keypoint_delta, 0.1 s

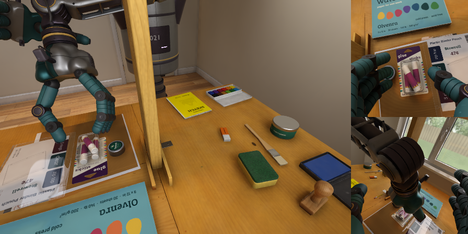R -388 93 575, 80 7 -60, -55 -35 -76, 202, tips 0 -119 232, 37 116 235, 0 116 235, -37 116 235. L -275 315 401, 20 80 -56, -98 12 -19, 87, tips 0 59 232, 37 -56 235, 0 -56 235, -37 -57 235. Camera 413, -1 58 82, 100 2 0

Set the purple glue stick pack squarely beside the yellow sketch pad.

R499500500501500501501500501t500500500 L501504500494500498503501498t500500500i500500500m500500500r500500500
